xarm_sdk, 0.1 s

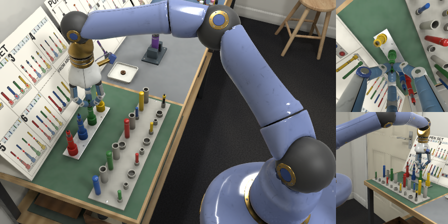R 624 -125 110, 1 0 -100, -50 86 0, 6, tips 0 -11 146, 10 6 147, -9 5 147. Base. Camera 257 420 801, 15 -64 -75, -95 -31 7
arm.set_servo_cartesian([624.1, -124.8, 110.3, -179.8, 0.3, -149.8])
arm.set_gripper_position(34)
arm.move_thumb(0.0, -10.7, 146.1)
arm.move_index(9.5, 5.6, 146.6)
arm.move_middle(-9.3, 5.4, 147.1)
base.move(0.0, 0.0, 0.0)

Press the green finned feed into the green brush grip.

arm.set_servo_cartesian([623.6, -125.7, 111.1, -179.8, 0.1, -149.8])
arm.set_gripper_position(48)
arm.move_thumb(0.0, -11.6, 146.1)
arm.move_index(10.7, 6.7, 146.6)
arm.move_middle(-10.5, 6.5, 147.1)
